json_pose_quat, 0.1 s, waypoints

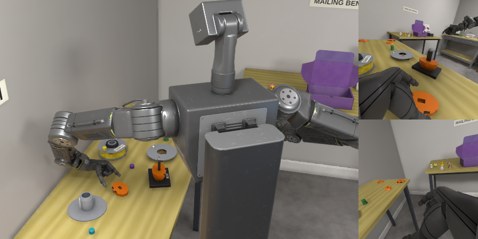R 406 -349 160, 42 64 -64, 83 -55 0, 44, tips 12 0 104, 13 78 105, 5 36 62, -9 34 55, -18 33 50. L 422 274 62, -56 -48 -67, -65 76 0, 49, tips 12 4 104, 13 -79 107, 5 -36 62, -8 -34 55, -18 -33 50. Base. Camera -880 434 1000, 84 -28 -46, -31 -95 2
{"right": {"position": [0.406, -0.349, 0.160], "rotation": [0.200, -0.799, -0.428, -0.371], "gripper": 0.044, "thumb": [0.012, 0.000, 0.104], "index": [0.013, 0.078, 0.105], "middle": [0.005, 0.036, 0.062], "ring": [-0.009, 0.034, 0.055], "little": [-0.018, 0.033, 0.050]}, "left": {"position": [0.422, 0.274, 0.062], "rotation": [0.379, 0.314, -0.859, 0.139], "gripper": 0.049, "thumb": [0.012, 0.004, 0.104], "index": [0.013, -0.079, 0.107], "middle": [0.005, -0.036, 0.062], "ring": [-0.008, -0.034, 0.055], "little": [-0.018, -0.033, 0.050]}, "base": [0.000, 0.000, 0.000]}

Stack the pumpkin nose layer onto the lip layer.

{"right": {"position": [0.407, -0.347, 0.161], "rotation": [0.204, -0.796, -0.433, -0.370], "little": [-0.017, 0.033, 0.050]}, "left": {"position": [0.425, 0.247, 0.029], "rotation": [0.333, 0.316, -0.880, 0.123], "gripper": 0.050, "index": [0.013, -0.083, 0.106], "little": [-0.018, -0.033, 0.051]}}
